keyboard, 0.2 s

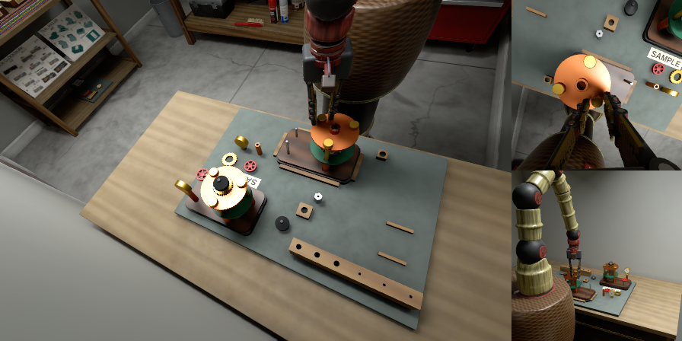R 79 486 429, 0 100 0, -100 0 6, 29. Base. Camera 668, -16 85 50, 98 19 0

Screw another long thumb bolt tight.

> r1 z8
